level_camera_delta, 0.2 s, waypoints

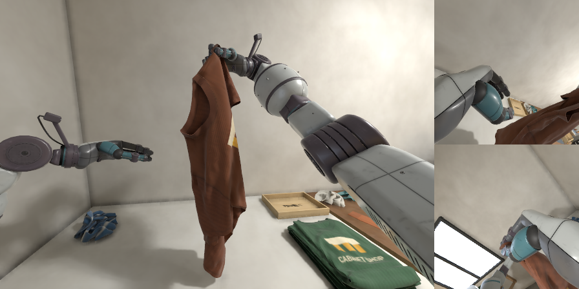R -10 -207 468, -29 18 -94, -96 0 29, 0, tips 21 46 153, 31 61 155, 5 59 153. L -243 107 488, 96 26 14, 14 0 -99, 33, tips 22 -32 153, 30 -84 154, 6 -87 154. Base. Head -8 8. Camera 565, 0 14 99, 100 0 0

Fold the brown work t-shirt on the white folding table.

R500500500t506536484i496476488m502490494 L530501488500500500504t500503501i500497500m500500500 B500500500 E500500
